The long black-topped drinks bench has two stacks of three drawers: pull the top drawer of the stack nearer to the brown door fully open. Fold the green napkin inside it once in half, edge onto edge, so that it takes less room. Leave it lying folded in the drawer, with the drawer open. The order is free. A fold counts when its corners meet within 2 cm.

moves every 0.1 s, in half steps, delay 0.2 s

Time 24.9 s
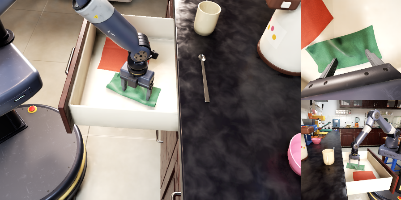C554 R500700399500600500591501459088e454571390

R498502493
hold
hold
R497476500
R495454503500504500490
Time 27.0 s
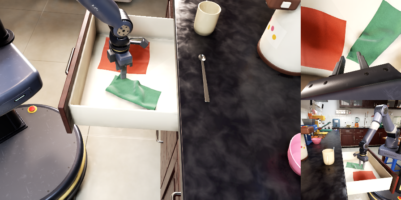C554 R484696420500600500541500409039e445564403

R498514499
hold
hold
R498498499500500500487
hold
hold
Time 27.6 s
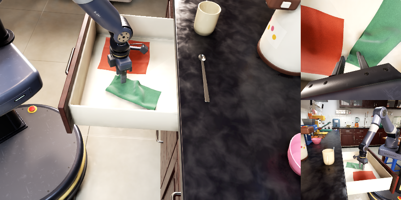C554 R484699420500600500540500408039e447567404

hold
R498498499500500500487
hold
hold
hold
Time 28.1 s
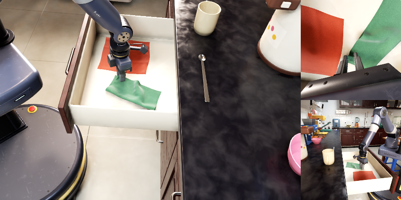C554 R484699420500600500539500408013e447567404

R500498500500500500488
hold
hold
R498500499
hold
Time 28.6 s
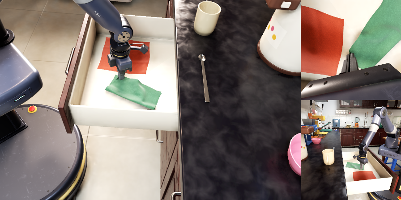C554 R484699420500600500539500408002e447567404

R496494499500498500500
R492490497500496500500
R490490497500494500500
R485496496500494500500
R485500496500492500500
R488504496
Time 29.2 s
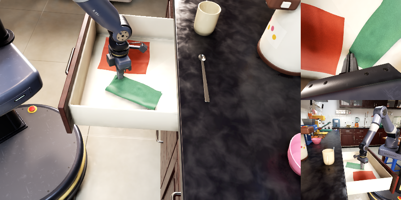C554 R483698419500600500543500409002e446565404

R492502497500496500500
hold
hold
hold
R500500500
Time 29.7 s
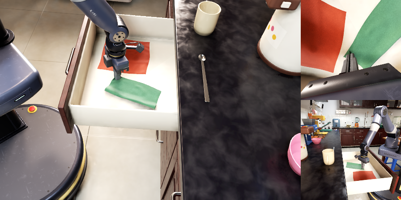C554 R481698419499600500546500411002e445565404

R500502500501500498520
hold
hold
hold
R498494499
R498472499502502501500
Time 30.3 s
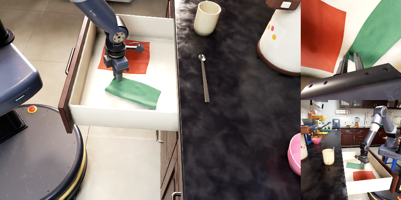C554 R481699419500600500546500411022e446565404

R501452496503504502478
R509464479506504502500
R514494466506502502500
R510524475505502504500
R502540491505502504500
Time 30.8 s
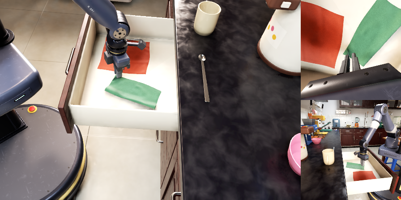C554 R483692415498600504544504410001e444561398

R498536499
R497522500501502498510
R495510506
R495502509500500500521
R494500511
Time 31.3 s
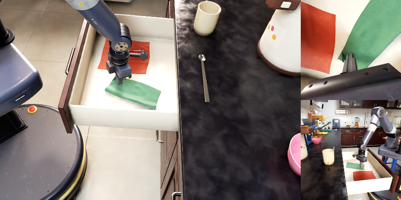C554 R483700414497600506542507410006e448566398

R493500509500500500516
R493500509
R494500508
R495504506494500498500
R496504502488500496495
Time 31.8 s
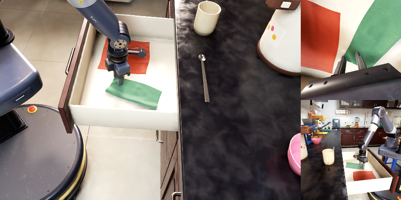C554 R482700417497600506543507410031e448566400

R498504499491500495500
R500502497497500498495
hold
R500500497
R500484497
R500466497
